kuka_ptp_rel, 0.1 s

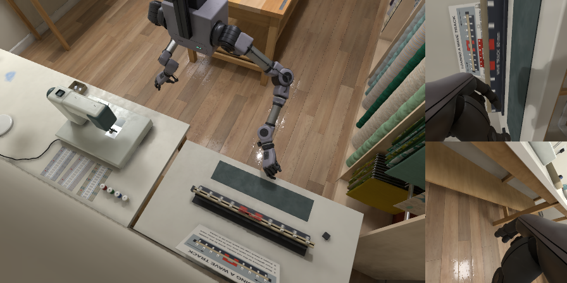R joints -53 5 134 150 72 -134, 105 -268 798, -30 -14 -94, 75 -65 -14, 96, tips 15 -12 123, 26 105 124, 5 106 125, -16 106 122, -40 102 103. L joints -25 56 84 -37 -33 51, 405 702 944, 13 81 -57, -99 5 -16, 24, tips 15 -20 124, 23 -73 125, 5 -43 74, -11 -40 65, -27 -38 59. Torso joints 521. Base. Camera 953 710 2207, -38 -28 -88, -51 86 -5

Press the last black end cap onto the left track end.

L: PTP_REL {A1 -2.21, A2 2.27, A3 -2.34, A4 -3.55, A5 1.73, A6 7.05}
